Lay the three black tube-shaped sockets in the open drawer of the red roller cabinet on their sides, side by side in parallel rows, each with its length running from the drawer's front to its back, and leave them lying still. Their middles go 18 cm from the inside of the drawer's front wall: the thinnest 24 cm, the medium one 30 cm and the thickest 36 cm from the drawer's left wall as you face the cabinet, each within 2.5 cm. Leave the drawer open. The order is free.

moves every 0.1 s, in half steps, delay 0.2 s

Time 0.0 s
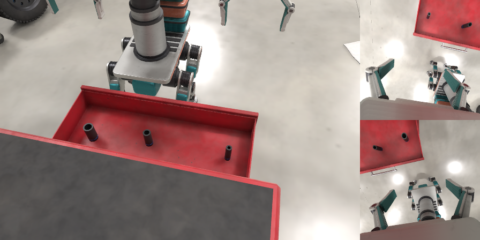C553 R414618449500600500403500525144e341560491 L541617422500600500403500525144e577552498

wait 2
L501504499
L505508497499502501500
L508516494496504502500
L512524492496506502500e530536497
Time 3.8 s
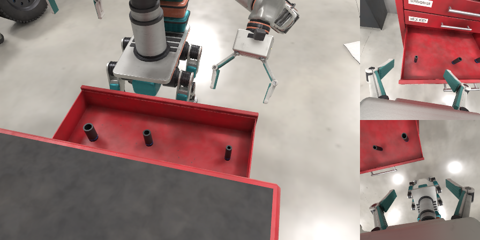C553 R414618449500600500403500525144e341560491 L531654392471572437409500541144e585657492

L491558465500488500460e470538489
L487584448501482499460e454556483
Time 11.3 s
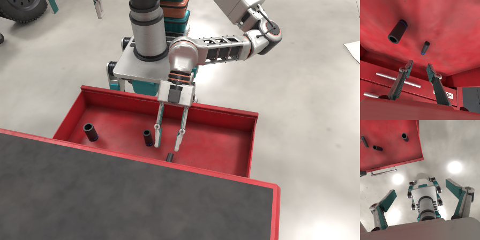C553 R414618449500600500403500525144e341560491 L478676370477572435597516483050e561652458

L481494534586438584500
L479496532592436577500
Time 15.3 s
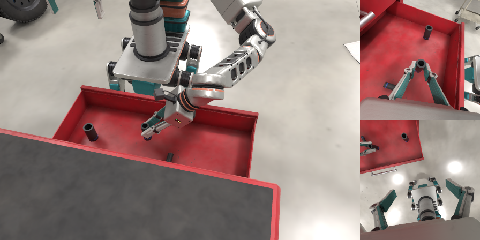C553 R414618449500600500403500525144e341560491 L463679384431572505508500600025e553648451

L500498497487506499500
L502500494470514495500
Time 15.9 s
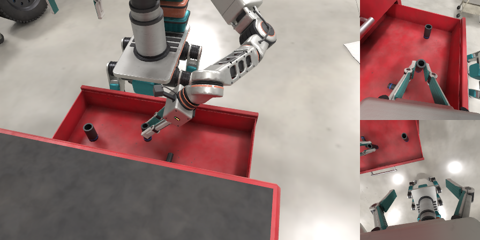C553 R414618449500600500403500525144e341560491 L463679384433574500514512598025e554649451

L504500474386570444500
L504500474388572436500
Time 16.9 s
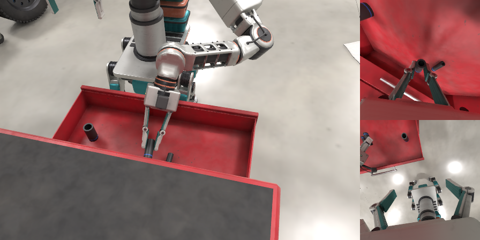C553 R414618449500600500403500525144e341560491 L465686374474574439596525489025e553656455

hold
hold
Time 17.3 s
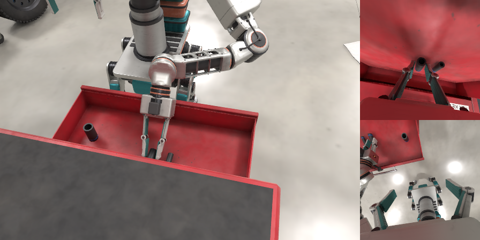C553 R414618449500600500403500525144e341560491 L465694372482569430597500475039e551660456

hold
hold
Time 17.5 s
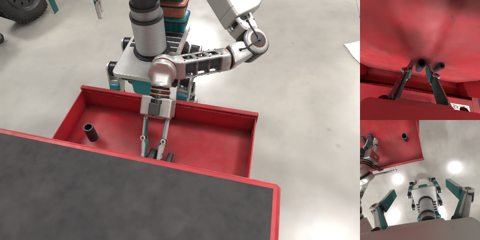C553 R414618449500600500403500525144e341560491 L465695372482569430597500475039e551660456

L500470500
L499438501500498503500
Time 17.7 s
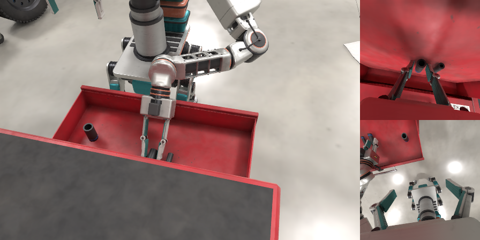C553 R414618449500600500403500525144e341560491 L465695372482569430597500475038e551660456

L490402505506494511500
L477392511514486526510
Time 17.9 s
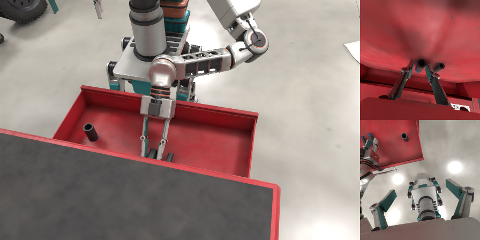C553 R414618449500600500403500525144e341560491 L465695373482570431597500475038e551660456

L453416520534472552500
L430450531554458575520
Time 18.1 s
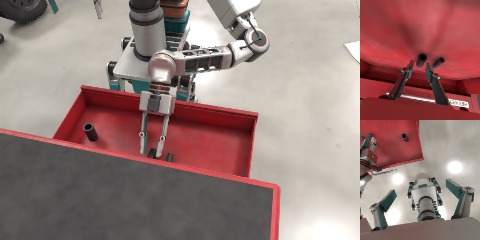C553 R414618449500600500403500525144e341560491 L465691373482569430597500475038e551658455

L412480539572444591500
L401492543585434597509
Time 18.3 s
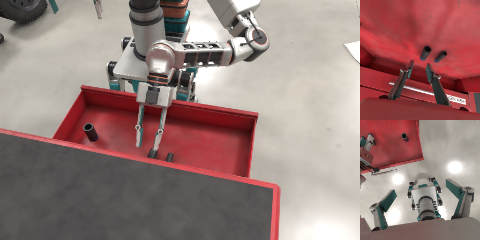C553 R414618449500600500403500525144e341560491 L463682373480571432597508479041e550656453

L395496546596428593500
L392498546604426587500
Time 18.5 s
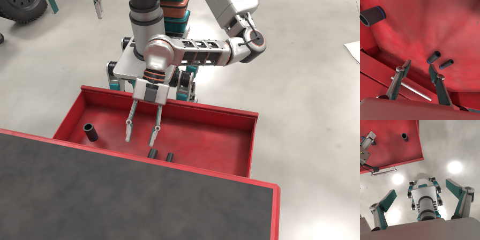C553 R414618449500600500403500525144e341560491 L456678376470576443593536498058e546656451

L392498546612424575500
L392498546619424565500
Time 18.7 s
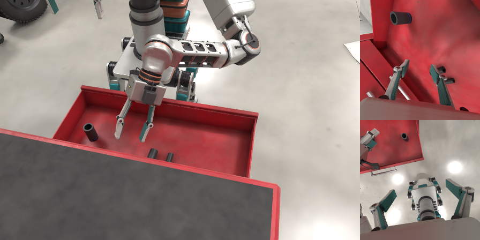C553 R414618449500600500403500525144e341560491 L448678380459579455579556525068e542658450

L394500545622428555500
L398500543620432545500
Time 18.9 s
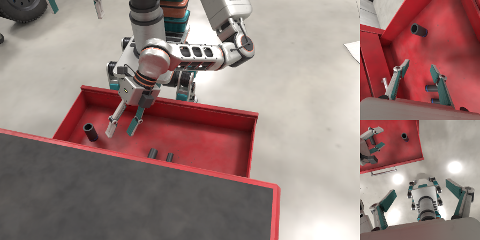C553 R414618449500600500403500525144e341560491 L440678383449580469559559555068e537659449

L416500535601446531500
L438500525576460520500
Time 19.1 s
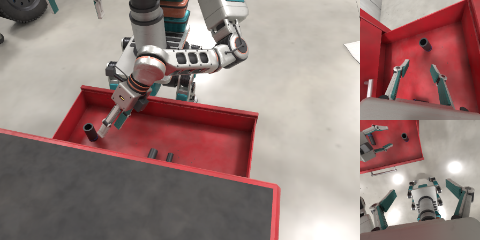C553 R414618449500600500403500525144e341560491 L432678387441579483536545582068e531658447

L463500515547478510500
hold
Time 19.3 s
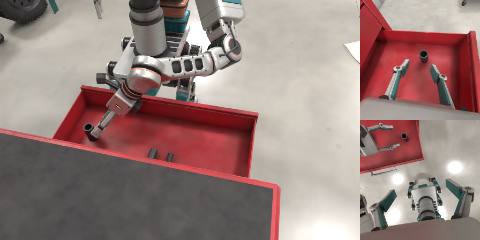C553 R414618449500600500403500525144e341560491 L424678390434575497518520596068e526657446

hold
hold
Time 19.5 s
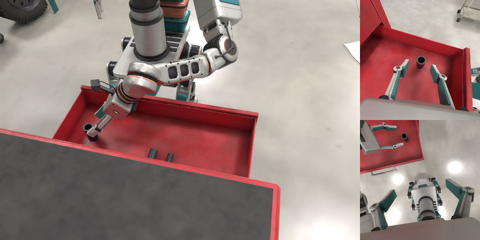C553 R414618449500600500403500525144e341560491 L420678391432573504510504599068e523657445

hold
hold
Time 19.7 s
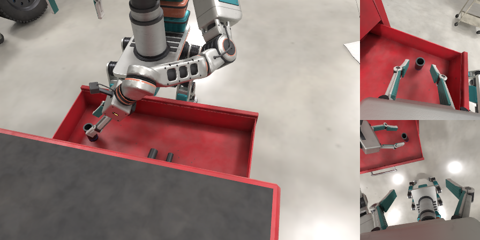C553 R414618449500600500403500525144e341560491 L420678392431572506508500600068e522656445

L492514501
L483530501
L475548502
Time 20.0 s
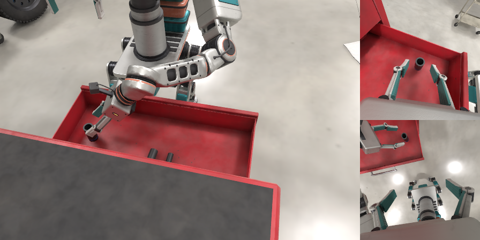C553 R414618449500600500403500525144e341560491 L419678392431572506508500600068e522656445

L469556502500498500480
L473550500
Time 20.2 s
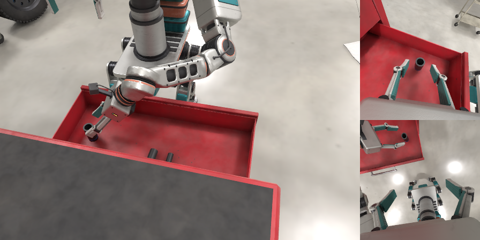C553 R414618449500600500403500525144e341560491 L419680392431572506508500600068e521657445

L477536501
L489522501
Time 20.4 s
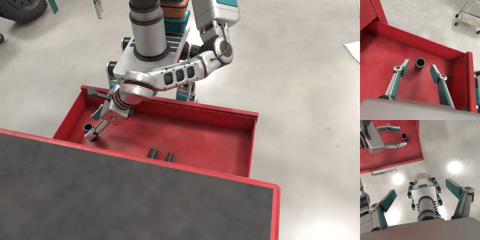C553 R414618449500600500403500525144e341560491 L416684392431572506508500600068e519659446

hold
hold
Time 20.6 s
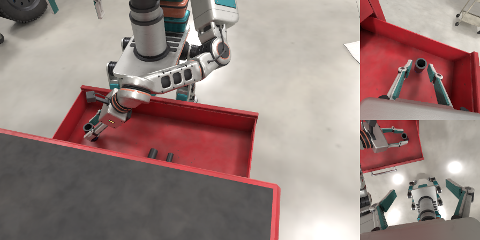C553 R414618449500600500403500525144e341560491 L414687392431572505508500600048e517660447

L499500499500500500460
L499500499500500500460
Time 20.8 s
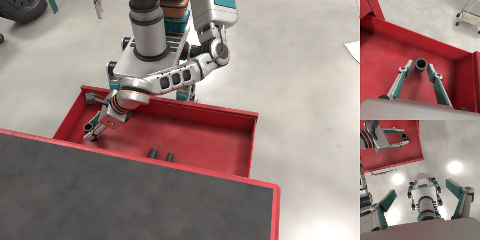C553 R414618449500600500403500525144e341560491 L414689392431572505508500600048e517661447

L500500500500500500466
L500500500
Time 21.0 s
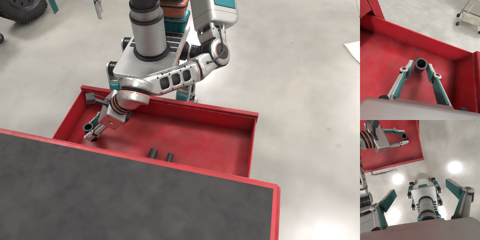C553 R414618449500600500403500525144e341560491 L414689392431572505508500600034e517661447

L500496500
L500484500
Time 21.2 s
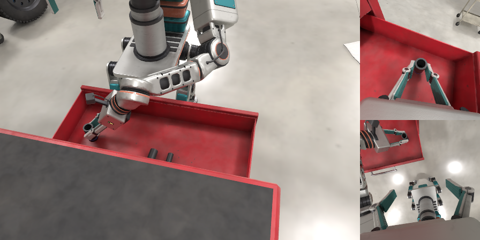C553 R414618449500600500403500525144e341560491 L414689392431572505508500600033e517661447

L500468500
L500446500
L500436500e499478486
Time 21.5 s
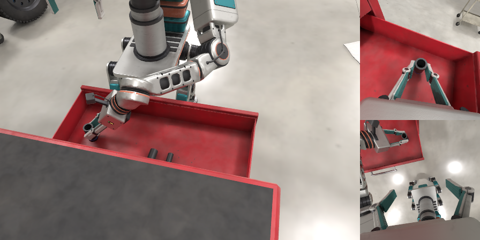C553 R414618449500600500403500525144e341560491 L414689392431572505507500600033e517661447

L500446500e498482490
hold
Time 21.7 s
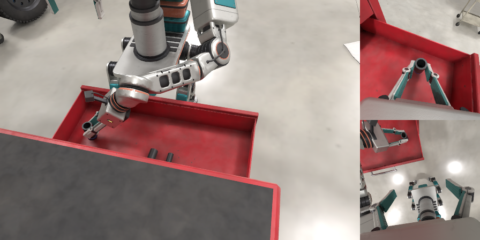C553 R414618449500600500403500525144e341560491 L414686392431572505507500600033e517659446

hold
hold
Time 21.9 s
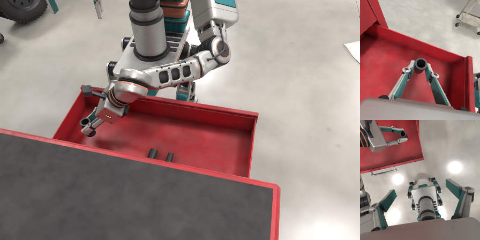C553 R414618449500600500403500525144e341560491 L414680392431572505507500600033e517658445

hold
hold
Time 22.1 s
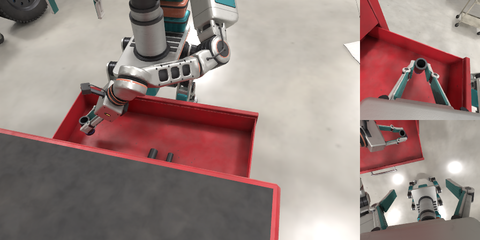C553 R414618449500600500403500525144e341560491 L414679392431572505507500600033e517657445

L508498497487506499500
L519498493471514496500
L540500485441530488500
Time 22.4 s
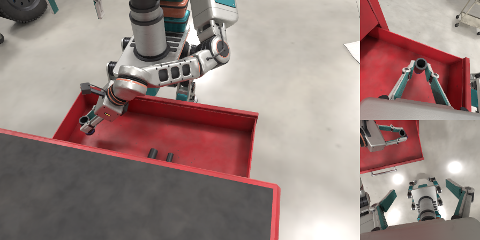C553 R414618449500600500403500525144e341560491 L414679392431572505507500600033e517657445

L557500478415542478500
L571502472396556467500
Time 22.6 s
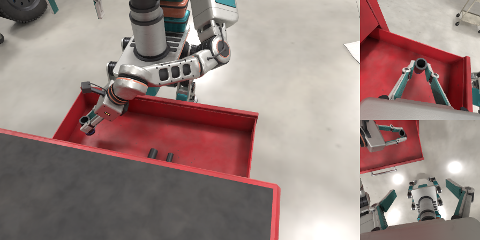C553 R414618449500600500403500525144e341560491 L414679392431573503510505599033e517657445

L576500469388564457500
L579500466388568446500
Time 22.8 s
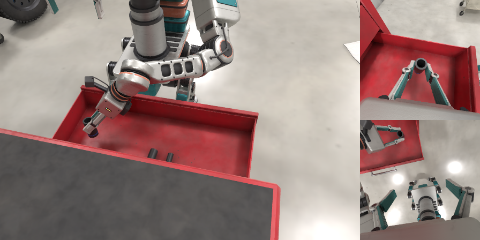C553 R414618449500600500403500525144e341560491 L417679391433575498516517597033e521658446

L582500465391570436500
L583502464396570427500
